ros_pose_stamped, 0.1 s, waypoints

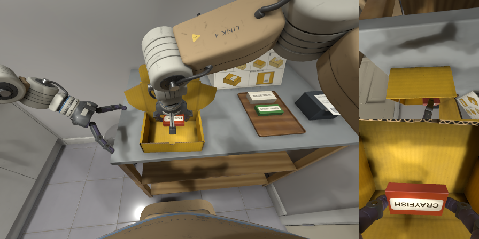R 423 -4 899, 33 -2 -94, 5 100 0, 74, tips 0 -49 146, 0 42 147. L 409 189 884, -5 -71 -71, 100 -6 -1, 126, tips 0 93 133, 0 -93 134. Base. Head -5 52. Camera 102 -2 1304, 62 -5 -79, -8 -100 0
right_pose: {position: {x: 0.4232, y: -0.0038, z: 0.8992}, orientation: {x: 0.024, y: 0.985, z: -0.006, w: 0.168}}
right_gripper: {position: 0.0742}
right_thumb: {thumb_x: 0.0000, thumb_y: -0.0491, thumb_z: 0.1461}
right_index: {index_x: 0.0000, index_y: 0.0416, index_z: 0.1468}
left_pose: {position: {x: 0.4090, y: 0.1892, z: 0.8841}, orientation: {x: 0.672, y: 0.635, z: -0.280, w: 0.260}}
left_gripper: {position: 0.1261}
left_thumb: {thumb_x: 0.0000, thumb_y: 0.0933, thumb_z: 0.1331}
left_index: {index_x: 0.0000, index_y: -0.0931, index_z: 0.1344}
base: {forward: 0.0000, left: 0.0000, turn_left: 0.000}
head: {pan: -0.079, tilt: 0.901}

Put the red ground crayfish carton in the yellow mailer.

right_pose: {position: {x: 0.4270, y: 0.0006, z: 0.8484}, orientation: {x: 0.023, y: 0.985, z: -0.002, w: 0.173}}
right_gripper: {position: 0.0606}
right_thumb: {thumb_x: 0.0000, thumb_y: -0.0391, thumb_z: 0.1457}
right_index: {index_x: 0.0000, index_y: 0.0262, index_z: 0.1448}
left_pose: {position: {x: 0.4091, y: 0.1887, z: 0.8841}, orientation: {x: 0.672, y: 0.635, z: -0.280, w: 0.260}}
left_thumb: {thumb_x: 0.0000, thumb_y: 0.0933, thumb_z: 0.1332}
left_index: {index_x: 0.0000, index_y: -0.0923, index_z: 0.1344}
base: {forward: 0.0000, left: -0.0001, turn_left: 0.000}
head: {pan: -0.063, tilt: 0.898}
